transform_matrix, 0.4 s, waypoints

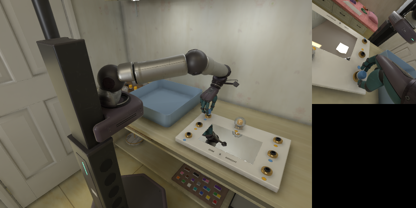R 504 -256 72, 1 1 -100, -97 22 -1, 32, tips 15 23 124, 24 70 125, 6 70 125, -10 41 64, -22 40 58. Base. Camera -309 -584 606, 64 59 -49, 65 -76 -5
matrix: -0.224 -0.975 0.008 0.504 -0.975 0.224 0.005 -0.256 -0.007 -0.007 -1.000 0.072; gripper: 0.032; thumb: 0.015 0.023 0.124; index: 0.024 0.070 0.125; middle: 0.006 0.070 0.125; ring: -0.010 0.041 0.064; little: -0.022 0.040 0.058
base: 0.000 0.000 0.000

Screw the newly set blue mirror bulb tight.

matrix: 0.727 -0.687 0.003 0.505 -0.687 -0.727 0.001 -0.256 0.002 -0.003 -1.000 0.074; gripper: 0.033; thumb: 0.015 0.023 0.125; ring: -0.010 0.041 0.065; little: -0.022 0.040 0.060
